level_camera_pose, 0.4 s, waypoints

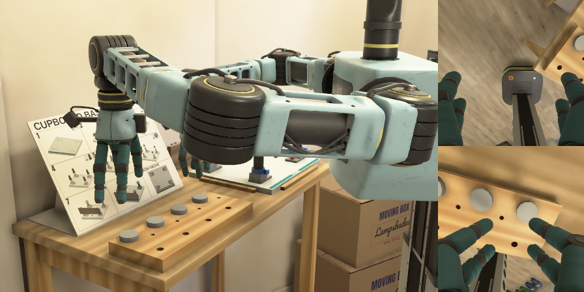R -57 410 1254, 2 100 -1, 30 0 95, 40, tips 18 -28 131, 19 28 131, -19 29 131, -19 -28 131. L -173 305 852, 0 100 0, 6 0 100, 112, tips 19 66 131, 19 -66 131, -19 -66 131, -19 66 131. Base. Camera 512, 0 27 96, 100 0 0
R486603564502600499530500595040t500500500i500500500m500500500r500500500 L457576463500600500506500600112t500500500i500500500m500500500r500500500 B500500500

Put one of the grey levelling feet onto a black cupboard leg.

R462603531500600499526500597040i500501500
